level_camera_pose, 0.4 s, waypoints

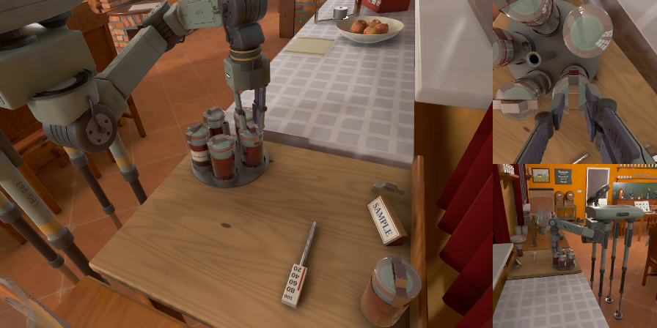R -15 358 568, 0 100 0, 93 0 38, 26. Base. Camera 504, -5 66 75, 100 7 0
R496590392500600500593500538026 B500500500

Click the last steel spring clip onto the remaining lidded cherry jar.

R508577387502600502588497547035
